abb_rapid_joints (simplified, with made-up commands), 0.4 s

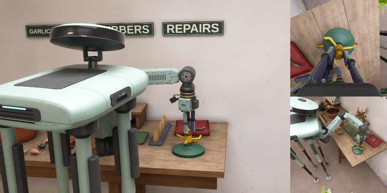R joints -37 113 77 111 64 93 -162, 614 -177 112, 0 0 -100, -99 11 0, 26. Torso joints 595. Base. Camera -980 -735 720, 87 42 -26, 42 -91 -4
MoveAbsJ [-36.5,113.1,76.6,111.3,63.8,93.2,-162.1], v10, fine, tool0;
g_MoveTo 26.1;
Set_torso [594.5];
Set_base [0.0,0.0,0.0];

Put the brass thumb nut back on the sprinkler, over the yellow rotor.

MoveAbsJ [-36.5,112.4,76.8,111.8,64.5,93.2,-161.5], v10, fine, tool0;
g_MoveTo 0.1;
Set_base [-0.2,0.0,0.0];
